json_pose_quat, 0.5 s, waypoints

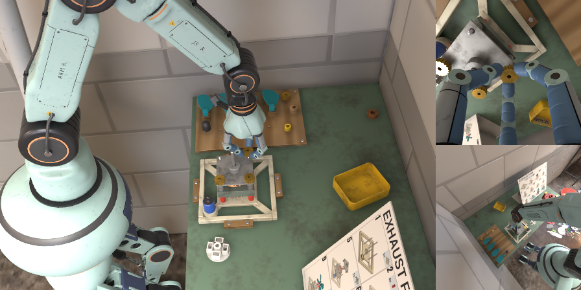R 381 -45 108, 0 0 -100, 100 4 0, 18, tips 0 -17 147, 16 8 146, -15 9 147. Base. Camera 215 -779 1035, 8 64 -77, 96 -25 -10
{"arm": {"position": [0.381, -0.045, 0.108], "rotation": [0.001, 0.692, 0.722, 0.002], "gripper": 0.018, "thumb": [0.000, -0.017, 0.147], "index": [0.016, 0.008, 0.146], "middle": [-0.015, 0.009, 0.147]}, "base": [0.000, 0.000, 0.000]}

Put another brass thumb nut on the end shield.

{"arm": {"position": [0.380, -0.045, 0.099], "gripper": 0.004, "thumb": [0.000, -0.006, 0.142], "index": [0.002, 0.001, 0.139], "middle": [-0.001, 0.001, 0.139]}}
